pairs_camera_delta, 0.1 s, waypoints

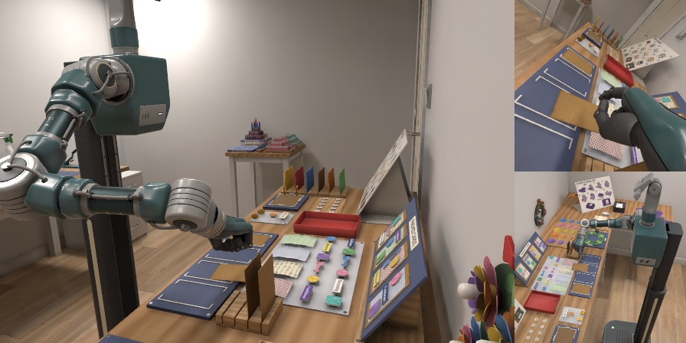R -58 191 781, 13 91 38, 44 -40 80, 0, tips 32 78 94, 28 109 121, 6 40 64, -10 37 59, -22 37 55. Base. Camera 420, -4 -98 -21

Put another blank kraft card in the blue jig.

position x=+0 y=+0 z=+0 rotation rx=+0.1 ry=+0.0 rz=+0.0 thumb thumb_x=-1 thumb_y=-15 thumb_z=+15 index index_x=-4 index_y=+0 index_z=+1 middle middle_x=+0 middle_y=+0 middle_z=+1 ring ring_x=+0 ring_y=+0 ring_z=+0 little little_x=+0 little_y=+0 little_z=+0 | base forward=-1 left=+0 turn_left=+0.0
